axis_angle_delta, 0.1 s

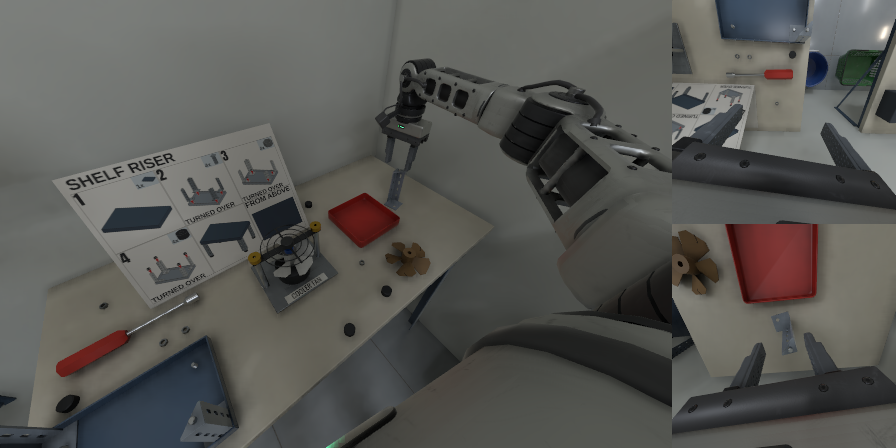R 551 -444 162, 0 0 -100, 94 33 0, 55. L 449 349 310, 0 0 -100, 0 100 0, 110. Base. Head -26 46. Camera 113 -35 496, 63 -30 -72, -44 -90 0

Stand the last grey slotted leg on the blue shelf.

right position: 0.8 -2.4 -0.3; rotation: -0.09 -0.02 1.00 3.3
left position: 0.0 0.0 0.0
base: 0.0 0.0 0.0
head: -0.1 -0.1
